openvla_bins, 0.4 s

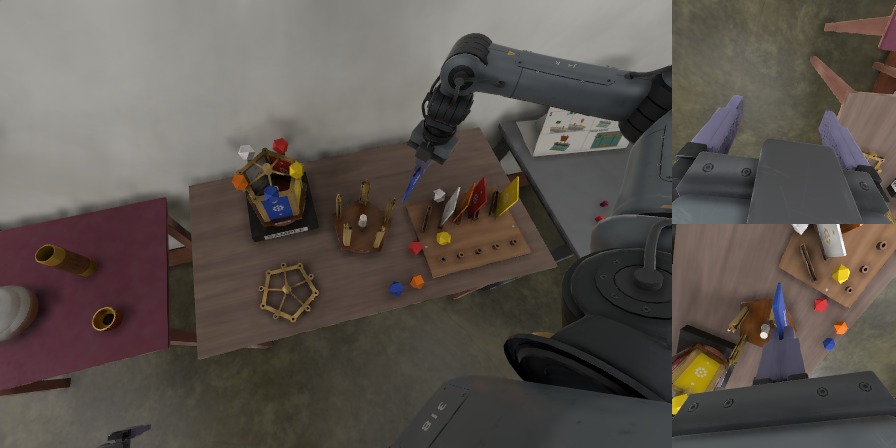R 221 -148 759, 0 40 91, 79 56 -25, 3. L -414 491 616, -1 40 92, -15 -91 39, 94. Base. Camera 957, 0 -40 -92

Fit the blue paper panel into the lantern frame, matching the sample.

54 116 127 128 143 164 0 128 128 128 128 128 128 255 128 128 128
